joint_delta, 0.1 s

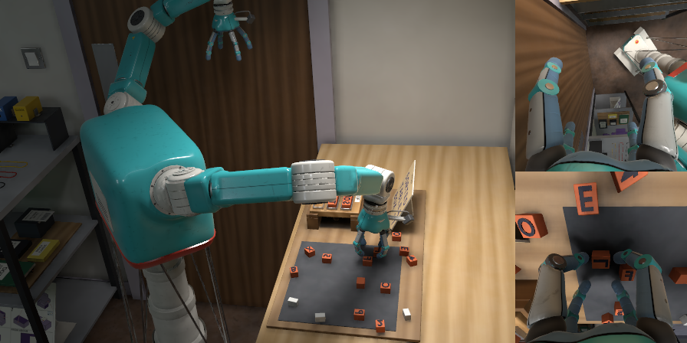R joints 91 70 -110 89 -68 63 23, 482 -383 34, -7 6 -100, -99 -9 6, 51, tips 0 -32 123, 32 0 123, 0 32 123, -32 0 123. L joints 126 72 -88 85 -56 111 -47, 419 301 419, 0 0 -100, 0 -100 0, 126, tips 0 73 123, 73 0 123, 0 -73 123, -73 0 123. Torso joints 444. Base. Camera -295 -1533 1092, 33 80 -50, 89 -44 -11

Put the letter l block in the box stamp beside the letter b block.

R498498500500499498501482t500507500i493500500m500493500r509500500 B500500500
